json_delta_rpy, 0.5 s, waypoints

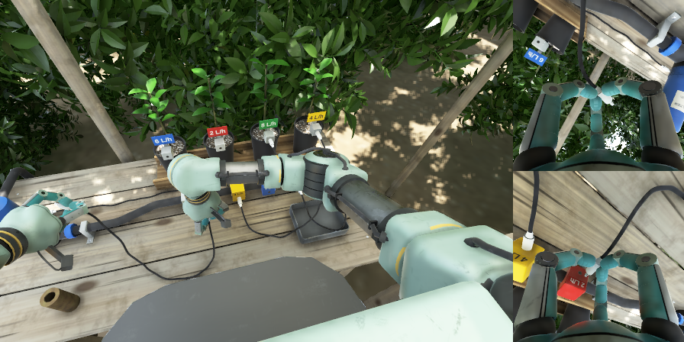R 441 47 63, 8 0 -100, -10 100 -1, 6, tips 0 -14 131, 8 7 130, -4 8 131. L 468 335 209, 80 -14 -58, -44 51 -74, 5, tips 0 14 131, 6 -7 131, -5 -8 132. Base. Camera 99 -15 683, 61 -15 -78, -23 -97 0

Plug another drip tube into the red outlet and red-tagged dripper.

{"right": {"position": {"x": 3.3, "y": -0.5, "z": -15.8}, "rotation": {"roll": 0.0, "pitch": -0.2, "yaw": 0.2}, "grip": 0.00, "thumb": {"thumb_x": 0.0, "thumb_y": 15.4, "thumb_z": -10.5}, "index": {"index_x": -15.9, "index_y": -11.3, "index_z": -14.7}, "middle": {"middle_x": 13.9, "middle_y": -14.3, "middle_z": -15.7}}, "left": {"position": {"x": 0.0, "y": 0.1, "z": 0.0}, "grip": 0.02, "thumb": {"thumb_x": 0.0, "thumb_y": -17.1, "thumb_z": -11.4}, "index": {"index_x": -17.1, "index_y": 12.9, "index_z": -17.1}, "middle": {"middle_x": 16.9, "middle_y": 14.1, "middle_z": -18.3}}, "base": {"forward": -0.1, "left": 0.0, "turn_left": 0.0}}
